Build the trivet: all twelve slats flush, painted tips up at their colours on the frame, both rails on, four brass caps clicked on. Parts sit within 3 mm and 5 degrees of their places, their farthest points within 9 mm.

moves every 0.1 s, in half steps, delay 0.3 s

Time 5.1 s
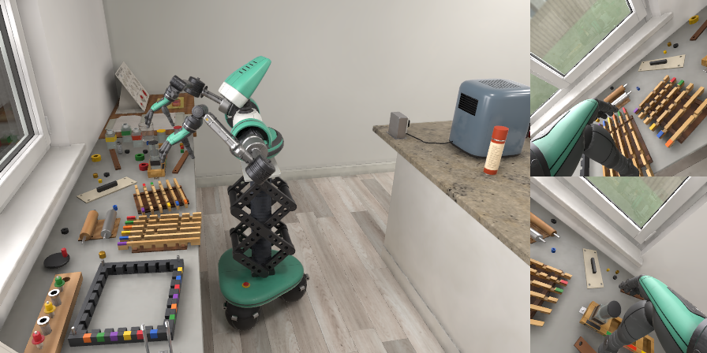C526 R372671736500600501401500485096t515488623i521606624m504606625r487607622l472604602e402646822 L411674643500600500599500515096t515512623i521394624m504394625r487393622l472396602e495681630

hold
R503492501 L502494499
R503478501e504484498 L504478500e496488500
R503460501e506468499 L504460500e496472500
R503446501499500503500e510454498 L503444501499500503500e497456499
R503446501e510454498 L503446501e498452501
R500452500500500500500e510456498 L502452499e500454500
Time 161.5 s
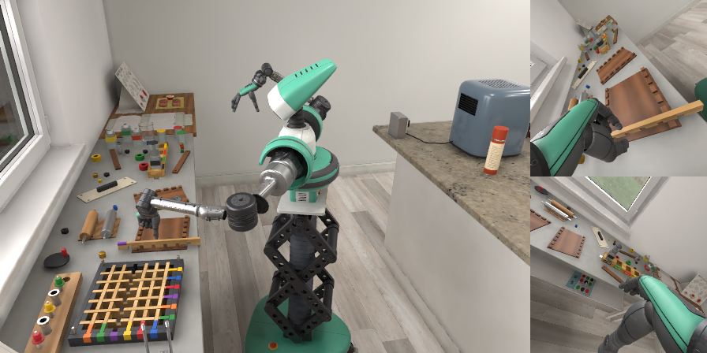C526 R476659756500600500400500502096t515488623i521606624m504606625r487607622l472604602e568659766 L398720577500600500526500403009t515470625i515436626m506457574r490460566l479461559e481669527

hold
hold
L501512497
L501522497
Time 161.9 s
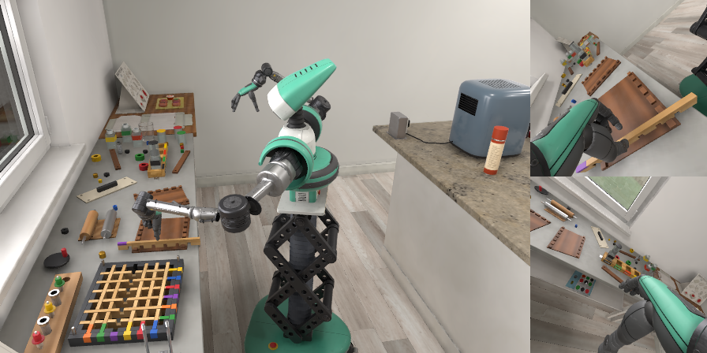C526 R475659756500600500400500502096t515488623i521606624m504606625r487607622l472604602e568659766 L399726582500600500509500400009t515470625i515436626m506457574r490460566l479461559e476672531

L501526497
L499522498
L501520497
L500518500
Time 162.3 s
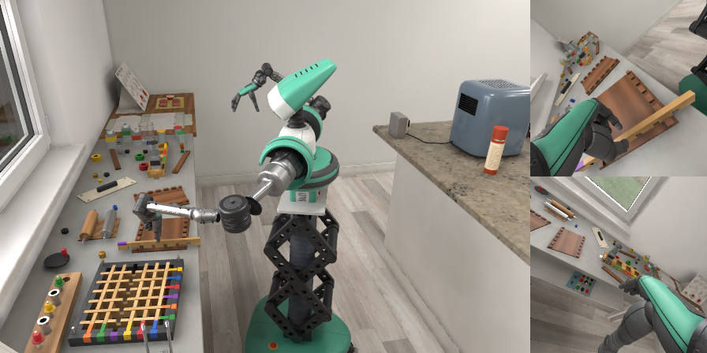C526 R476659756500600500400500502096t515488623i521606624m504606625r487607622l472604602e568659766 L399728582500600500509500400009t515470625i515436626m506457574r490460566l479461559e476673531

L500510500
hold
hold
hold
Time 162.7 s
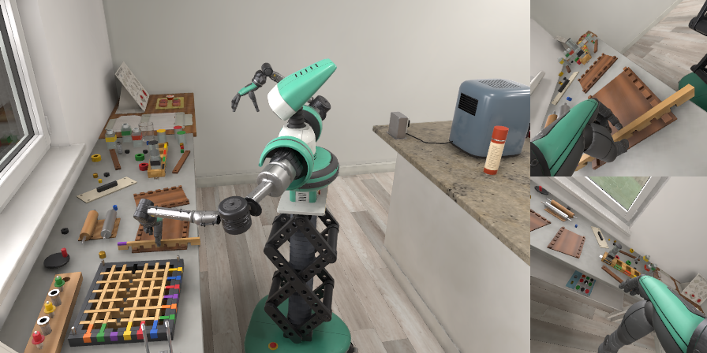C526 R476659756500600500400500502096t515488623i521606624m504606625r487607622l472604602e568659766 L399732582500600500509500400009t515470625i515436626m506457574r490460566l479461559e476674531

Lt500495500i501506500
hold
Lt500495500i501507500
Lt500495500i501507500
Lt500499499i500503499
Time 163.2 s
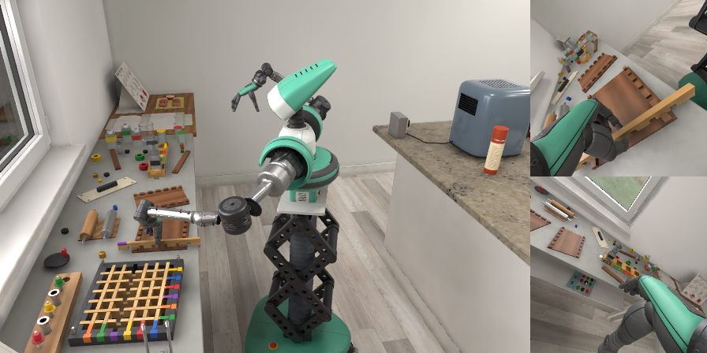C526 R476659756500600500400500502096t515488623i521606624m504606625r487607622l472604602e568659766 L399733582500600500509500400005t515468625i516439626m506457574r490460566l479461559e476674531

Lt500495498i501506497m500500499r500500499
Lt501490497i502510496m500500497r500500497l500500497
hold
Lt501490497m500500497r500500497
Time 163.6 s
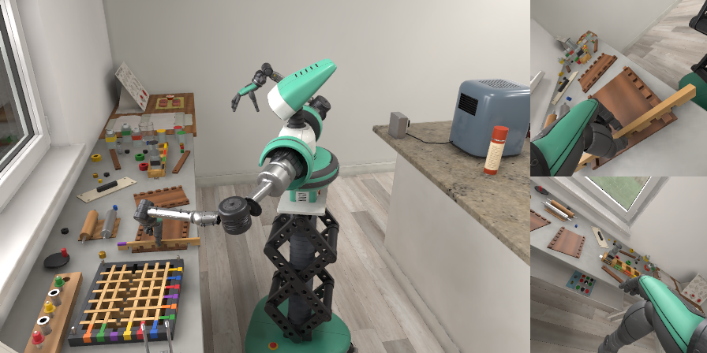C526 R476659756500600500400500502096t515488623i521606624m504606625r487607622l472604602e568659766 L399733582500600500509500400002t515466625i516443626m506457574r490460566l479461559e476674531

Lm500500497r500500497l501499498
Li501510496m500500497l501499498
Lm500500497r500500497l501499498
L500492500m500500497l500500498
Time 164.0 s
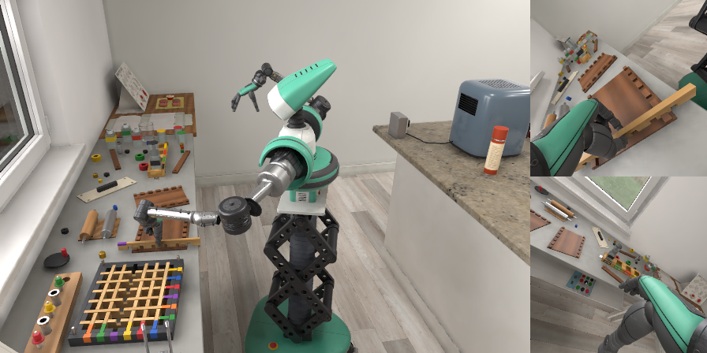C526 R476659756500600500400500502096t515488623i521606624m504606625r487607622l472604602e568659766 L399733581500600500509500400000t515465624i517443626m506456571r490460562l479461556e476674531

L500478500m500500497r500499497l500500498
L500460500
L499444498m500500497r500499498l500499498
L498438477502486499500
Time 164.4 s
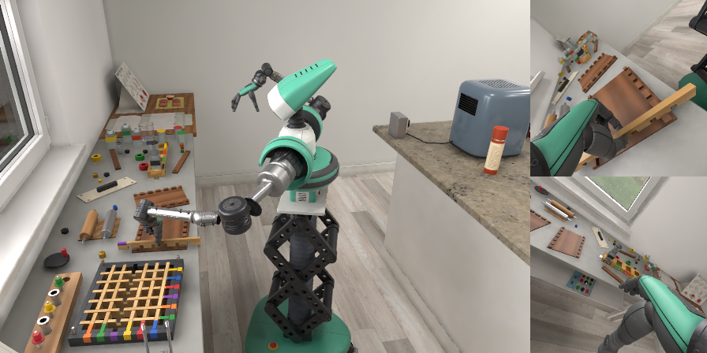C526 R476659756500600500400500502096t515488623i521606624m504606625r487607622l472604602e568659766 L399732582500600500509500400000t515465624i516443625m506456567r490460559l479460554e476674531

L493438437502462499500
L490454403500442500500m500499499r499499499l500499499
L488476391500434500500
L488492389500434500500
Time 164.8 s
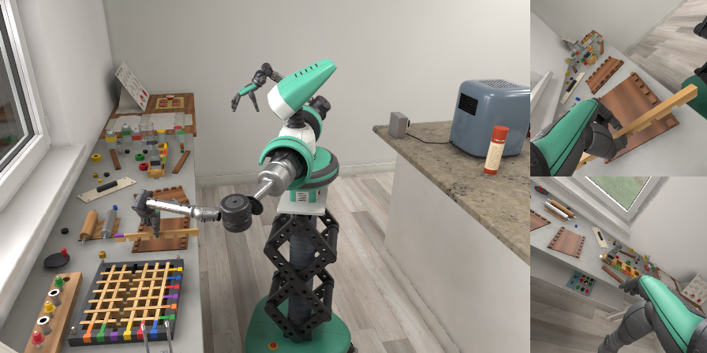C526 R475659756500600500400500502096t515488623i521606624m504606625r487607622l472604602e568659766 L398721578500600500517500401000t515465624i516443625m506456564r490459557l479459551e478671530

L485498388500434500500
L483498389498432501500
L486500390498432501500
L486500390499432503500
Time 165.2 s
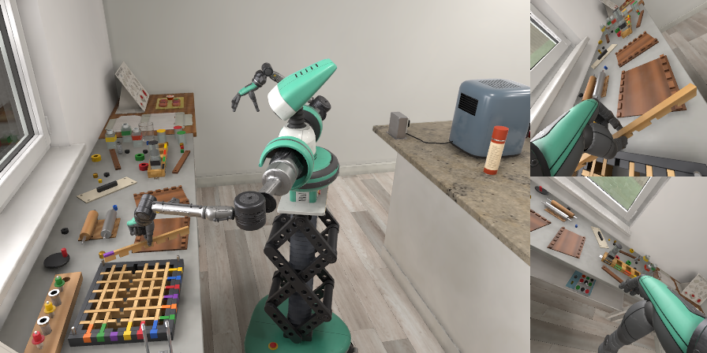C526 R476658756500600500400500502096t515488623i521606624m504606625r487607622l472604602e568659766 L395716555501600501559500419001t515465624i516443625m507455563r490458556l478458551e489664523

L488500389498432501500
L488500389500434500500
L486500390500434500500
L486514405498442501500
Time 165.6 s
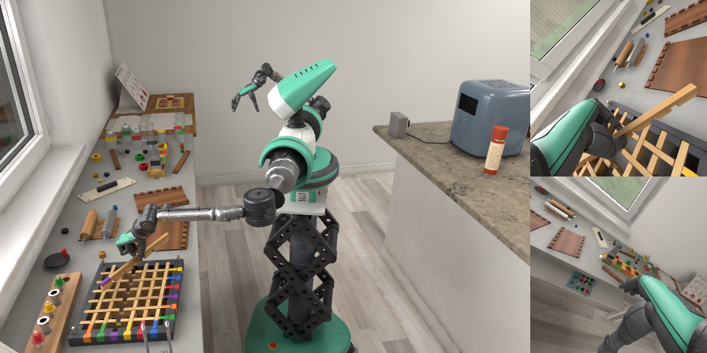C526 R476659756500600500400500502096t515488623i521606624m504606625r487607622l472604602e568659766 L392716532500600501591500458001t515465624i516443625m507455563r490458556l478458551e496660520

L490538436498460501500
L495544467498478501500
L499526487
L499506498
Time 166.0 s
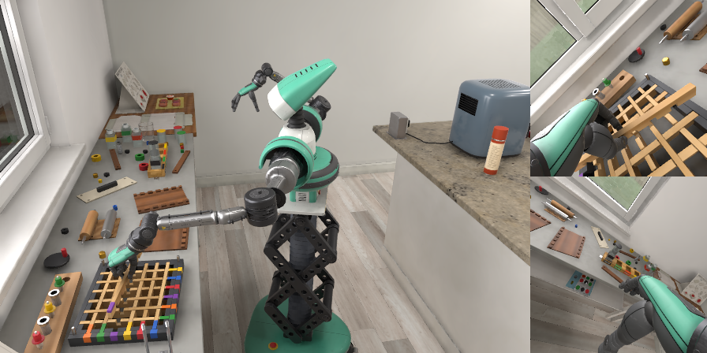C526 R476659756500600500400500502096t515488623i521606624m504606625r487607622l472604602e568659766 L389718511500600501600500500001t515465624i516443625m507455563r490458556l478458551e497659519

hold
hold
hold
hold
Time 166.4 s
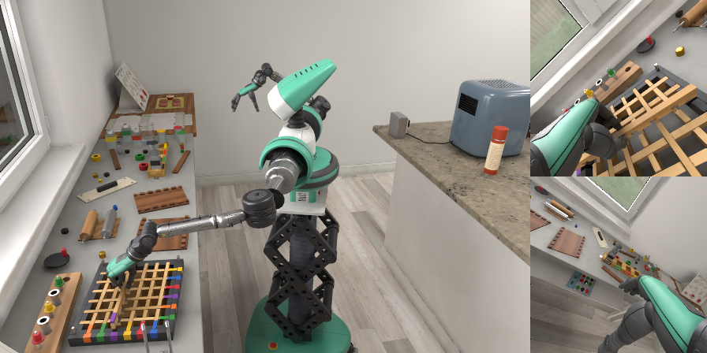C526 R476659756500600500400500502096t515488623i521606624m504606625r487607622l472604602e568659766 L389723508500600501600500507001t515465624i516443625m507455563r490458556l478458551e496661520

L499500503
L499498503
hold
hold
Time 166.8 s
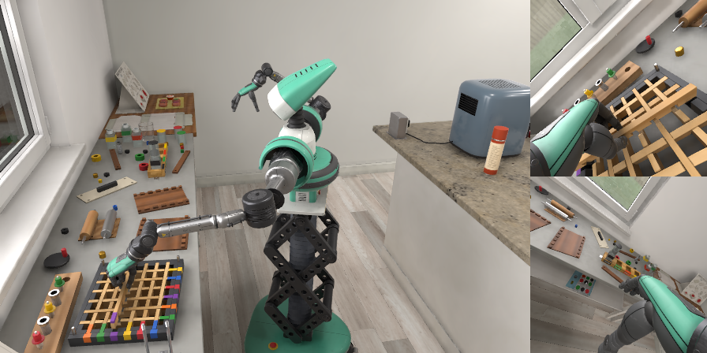C526 R476659756500600500400500502096t515488623i521606624m504606625r487607622l472604602e568659766 L389723508500600500600500506001t515465624i516443625m507455563r490458556l478458551e496661520

hold
L498506501501498497500
L498512501
L498514501501498497500
L500512500499498498500
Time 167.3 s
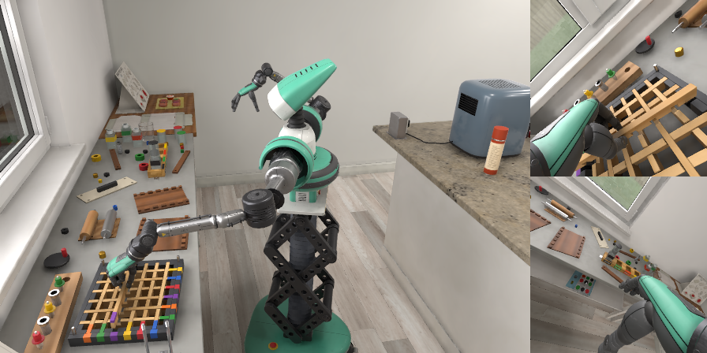C526 R476659756500600500400500502096t515488623i521606624m504606625r487607622l472604602e568659766 L389723508500600500600500506001t515465624i516443625m507455563r490458556l478458551e496661520

L500510500
L501510502
L500510500
L500508500
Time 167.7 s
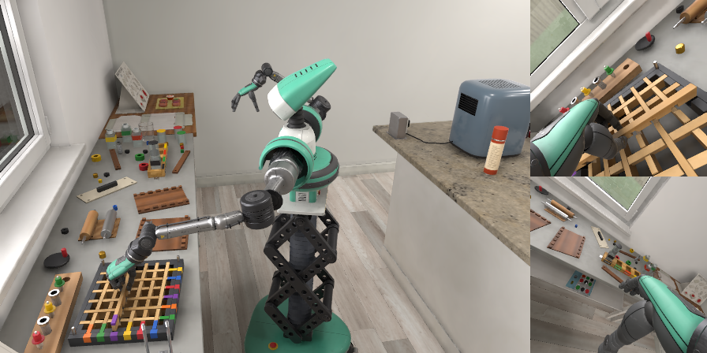C526 R476659756500600500400500502096t515488623i521606624m504606625r487607622l472604602e568659766 L388726509502600501600498508001t515465624i516443625m507455563r490458556l478458551e494662520

L500504500
hold
hold
hold
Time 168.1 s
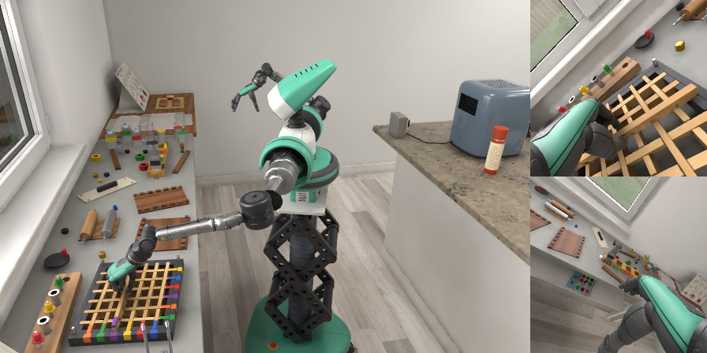C526 R476659756500600500400500502096t515488623i521606624m504606625r487607622l472604602e568659766 L388728508502600500600498508001t515465624i516443625m507455563r490458556l478458551e494663520

L500502500
L500506500
L500510500
L500510500
L500510500
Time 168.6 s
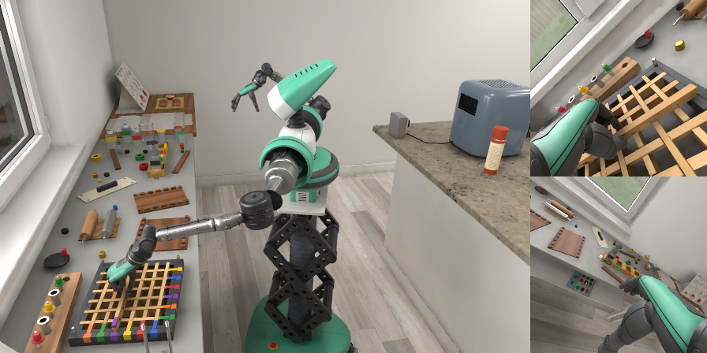C526 R476659756500600500400500502096t515488623i521606624m504606625r487607622l472604602e568659766 L388728509502600500600498508001t515465624i516443625m507455563r490458556l478458551e494663520

L500512500
L500512500
L500510500
L500510500
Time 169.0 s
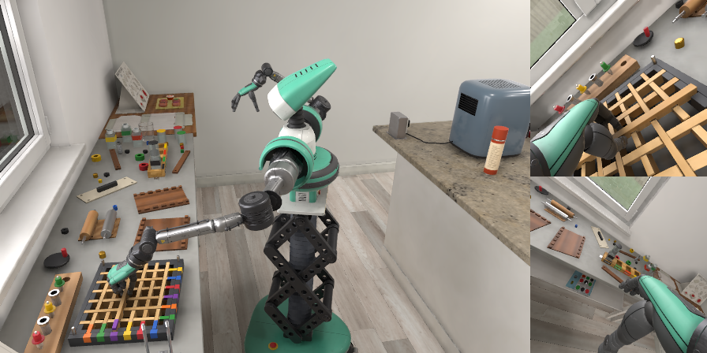C526 R476659756500600500400500502096t515488623i521606624m504606625r487607622l472604602e568659766 L388731509502600500600498508001t515465624i516443625m507455563r490458556l478458551e494663521

L500510500
L500510500
hold
L500500500
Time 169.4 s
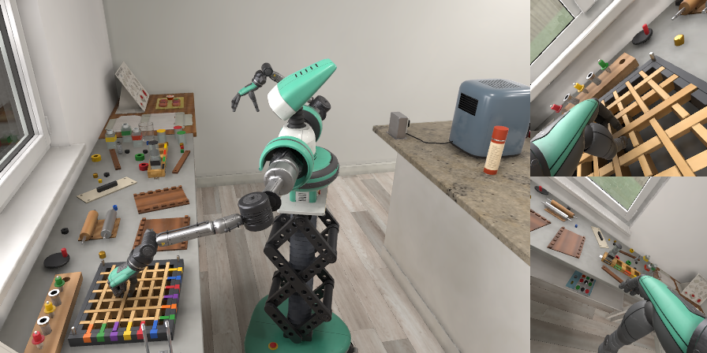C526 R476659756500600500400500502096t515488623i521606624m504606625r487607622l472604602e568659766 L388733509502600501600498508001t515465624i516444625m507455563r490458556l478458551e493664521

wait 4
L500500500
Lt501491497i501509497r500499500
Lt501496499i501504499
L500498500t500501500i500499500r500501500
L500490500r500501500
L500480500t500502500i500499500
L502460504t500502500i500498500
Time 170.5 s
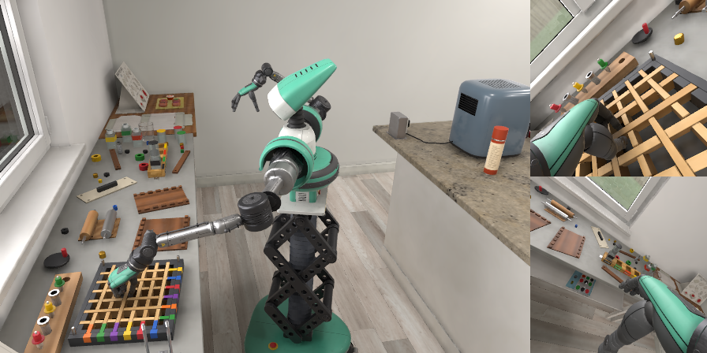C526 R476659756500600500400500502096t515488623i521606624m504606625r487607622l472604602e568659766 L388734509502600501600498508001t515465624i516443626m507455563r490458556l478458551e493664521

L502442510498498501500t500503500i499497500
L503440539499486503500t500508500i499490500m500499503r500501504l500501501
L507454581499472503500t500513500i499486500m500500505l501502505
L511476612500462500500t500511500i499487500m500503506r500501507l500502504
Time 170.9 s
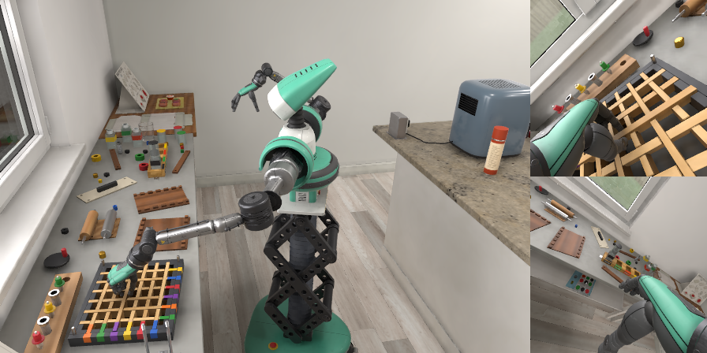C526 R475659756500600500400500502096t515488623i521606624m504606625r487607622l472604602e568659766 L388728509502600500600498508005t515468624i516441626m507455563r490459556l478458551e495662520

L509490624500458500500t500507500i500492500m500501506l501502504
L506498625501458502500m500500505r500500504l500501504
L508502625500458500500m500500504r500500502l501500504
L507502623500456500500r500500502
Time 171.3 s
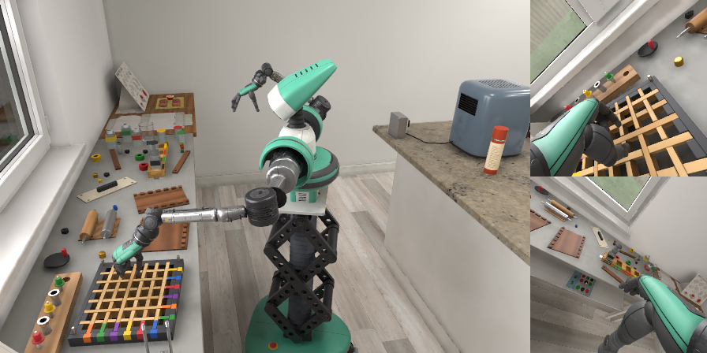C526 R476659756500600500400500502096t515488623i521606624m504606625r487607622l472604602e568659766 L390720523501600500597499524022t515479624i515428626m507456568r490460561l478460555e498659519

L508500625500456500500
L508500611500462500500e430546544
L508500591500468500500e440534541
L504500560502480499500
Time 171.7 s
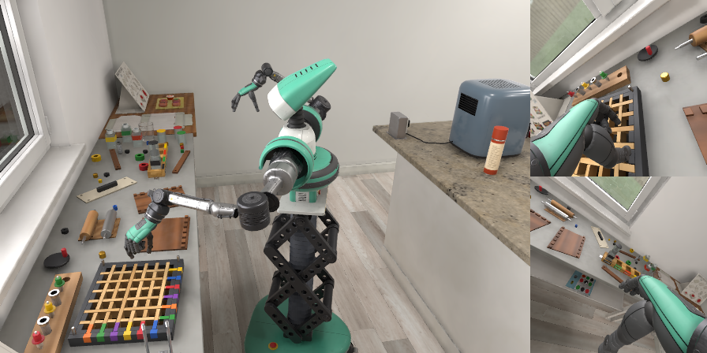C526 R476659756500600500400500502096t515488623i521606624m504606625r487607622l472604602e568659766 L392720553500600500583500556027t515482624i515424626m507457574r490460566l479461559e486669524

L502502528
hold
L501500497500500500500
hold
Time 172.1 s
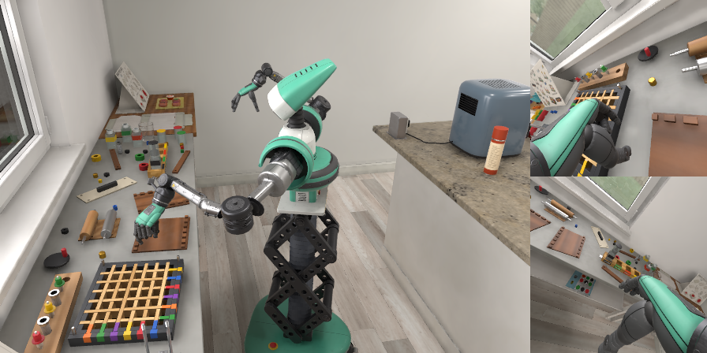C526 R476659756500600500400500502096t515488623i521606624m504606625r487607622l472604602e568659766 L393720569499600500571500571027t515482624i515424626m507457574r490460566l479461559e478673530

hold
B501498497
B503494489
B506488478
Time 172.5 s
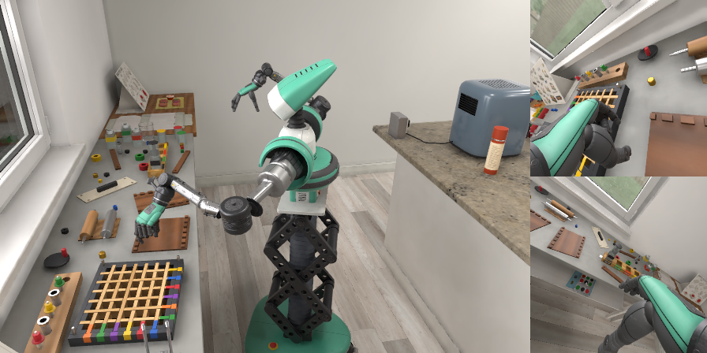C526 R476658756500600500400500502096t515488623i521606624m504606625r487607622l472604602e568659766 L394720569500600500570500571027t515482624i515424626m507457574r490460566l479461559e477674531

B508482467
B511476457
L500498509 B513470448
B515466440
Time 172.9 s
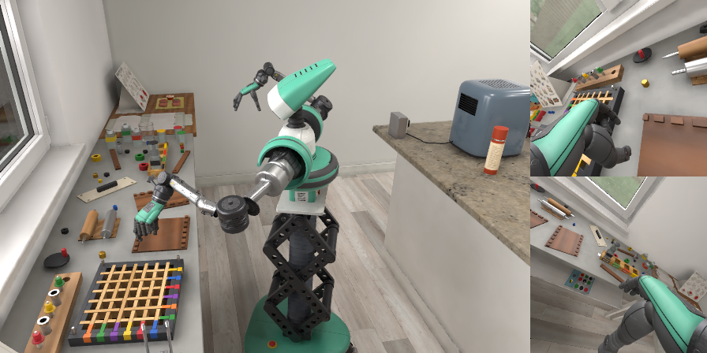C526 R479658759500600500400500505096t515488623i521606624m504606625r487607622l472604602e571659767 L391720575500600500573500569027t515482624i515424626m507457574r490460566l479461559e473674535

B515462432
B517458426
B518455422
B518454419
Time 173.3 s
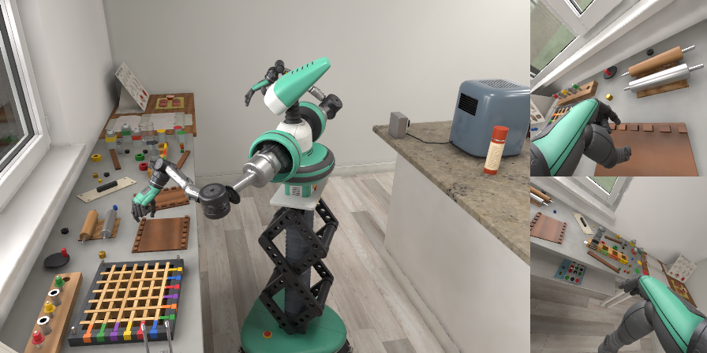C526 R493658779500600500402500520096t515488623i521606624m504606625r487607622l472604602e586659773 L380720610500600500582500557027t515482624i515424626m507457574r490460566l479461559e456674558

B518454417
B519454418
B519455420
B517456423
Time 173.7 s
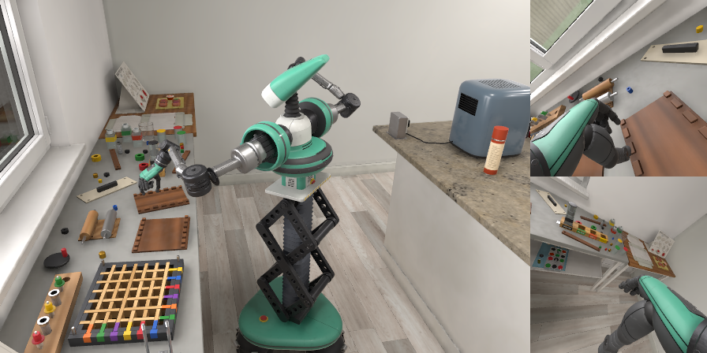C526 R522659805500600500409500541096t515488623i521606624m504606625r487607622l472604602e611659778 L374720665500600500593500538027t515482624i515424626m507457574r490460566l479461559e436674597

B516459428
B515463434
B514468442
B512472450
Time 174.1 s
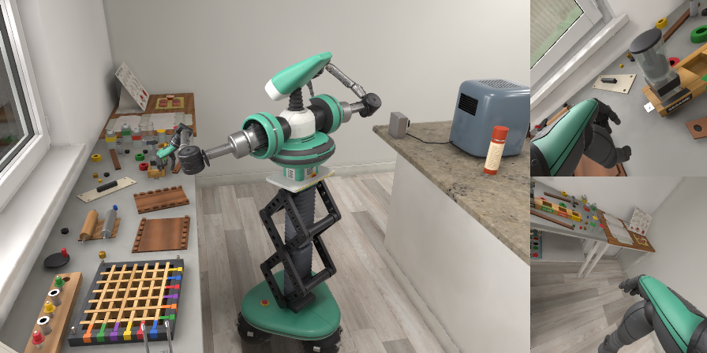C526 R558659824500600500421500561096t515488623i521606624m504606625r487607622l472604602e638659777 L381720723500600500599500515027t515482624i515424626m507457574r490460566l479461559e425674642

B510478460
B508484470
B505490481
hold
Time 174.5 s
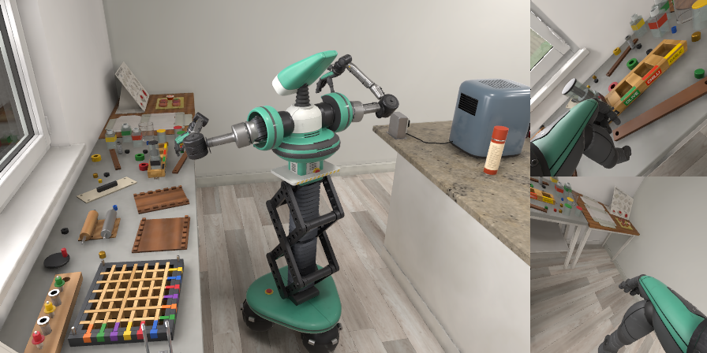C526 R587659832500600500433500574096t515488623i521606624m504606625r487607622l472604602e657659771 L395720764500600500600500498027t515482624i515424626m507457574r490460566l479461559e424674676

hold
hold
hold
hold
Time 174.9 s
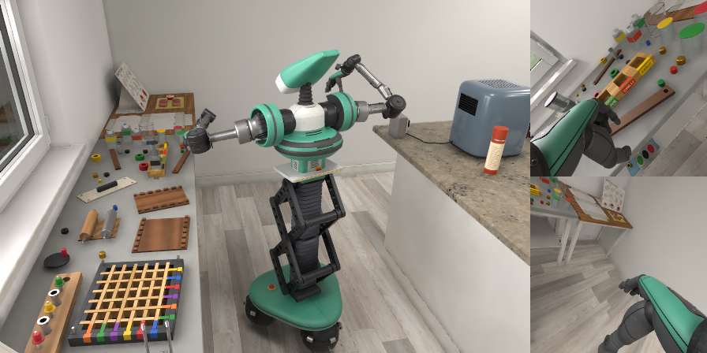C526 R597659834500600500438500578096t515488623i521606624m504606625r487607622l472604602e663659769 L402720778500600500600500491027t515482624i515424626m507457574r490460566l479461559e425674688

hold
hold
hold
hold
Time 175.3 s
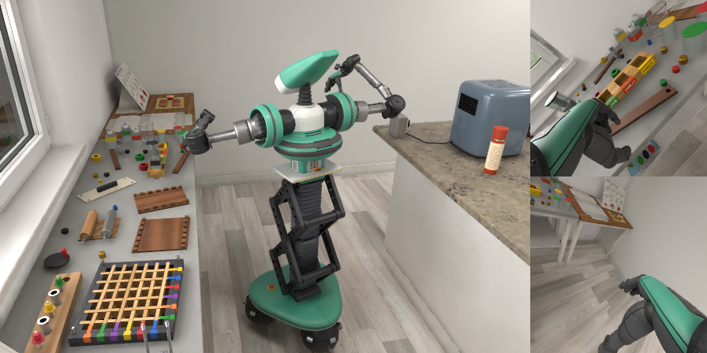C526 R596658833500600500437500578096t515488623i521606624m504606625r487607622l472604602e663659769 L401720776500600500600500491027t515482624i515424626m507457574r490460566l479461559e425674688

L471500505
L444502513
L427516519
L427534519500502500500
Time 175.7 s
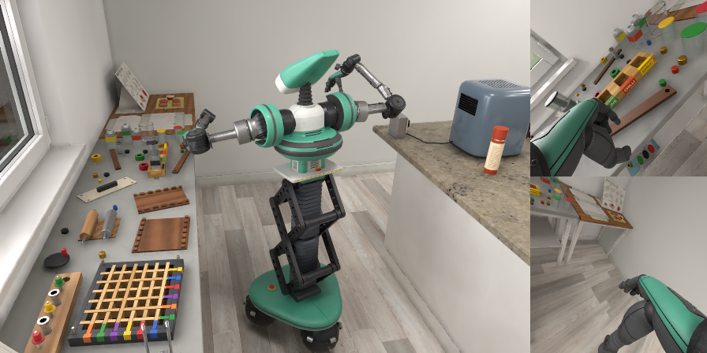C526 R597659833500600500437500578096t515488623i521606624m504606625r487607622l472604602e663659769 L401720777500600500600500491027t515482624i515424626m507457574r490460566l479461559e425674688

L450550510
L478556504
L496538500
hold
